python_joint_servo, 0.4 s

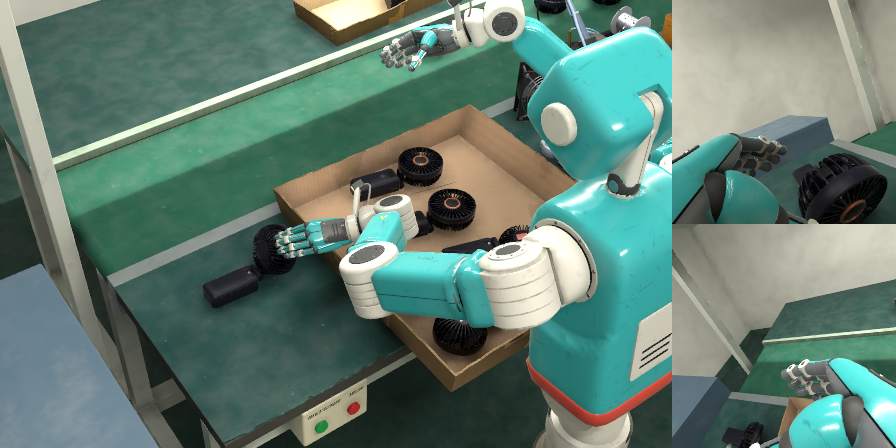R joints 85 23 -43 77 78 -64 78, 467 4 352, -6 93 -36, 97 -4 -24, 62, tips 10 -5 82, 14 67 83, 3 67 83, -8 67 80, -19 67 69. L joints 66 24 -86 74 -4 -105 147, 464 196 98, 65 36 -68, 1 -89 -46, 62, tips 10 5 82, 14 -67 83, 3 -67 83, -8 -67 80, -19 -67 69. Torso joints 315. Camera -444 731 1083, 62 -41 -67, -57 -82 -1
right.servo_j([1.491, 0.404, -0.751, 1.341, 1.365, -1.124, 1.356])
right.gripper.move(0.062)
right.move_thumb(0.010, -0.005, 0.082)
right.move_index(0.014, 0.067, 0.083)
right.move_middle(0.003, 0.067, 0.083)
right.move_ring(-0.008, 0.067, 0.080)
right.move_little(-0.019, 0.067, 0.069)
left.servo_j([1.148, 0.416, -1.492, 1.293, -0.075, -1.835, 2.568])
left.gripper.move(0.062)
left.move_thumb(0.010, 0.005, 0.082)
left.move_index(0.014, -0.067, 0.083)
left.move_middle(0.003, -0.067, 0.083)
left.move_ring(-0.008, -0.067, 0.080)
left.move_little(-0.019, -0.067, 0.069)
torso.move(0.315)

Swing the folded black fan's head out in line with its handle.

right.servo_j([1.491, 0.405, -0.751, 1.343, 1.365, -1.125, 1.358])
left.servo_j([1.131, 0.290, -1.481, 0.898, -0.085, -1.551, 2.601])
